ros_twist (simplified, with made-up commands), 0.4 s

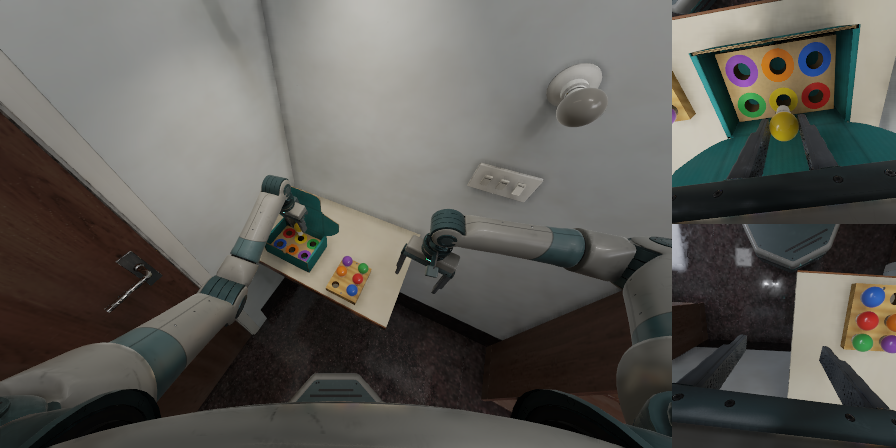R 453 -255 167, 0 0 -100, 55 83 0, 110. L 705 151 121, 21 -12 -97, 48 88 0, 41. Base. Head 0 50. Camera 134 -1 826, 64 0 -77, 0 -100 0

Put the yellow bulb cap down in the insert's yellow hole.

right_twist: {linear: {x: -0.001, y: 0.000, z: 0.000}, angular: {x: 0.00, y: 0.00, z: 0.00}}
right_gripper: {position: 0.110}
left_twist: {linear: {x: 0.000, y: 0.001, z: -0.026}, angular: {x: 0.00, y: 0.00, z: 0.00}}
left_gripper: {position: 0.040}
cmd_vel: {linear: {x: 0.000, y: 0.000}, angular: {z: 0.000}}
head: {pan: 0.00, tilt: 0.00}
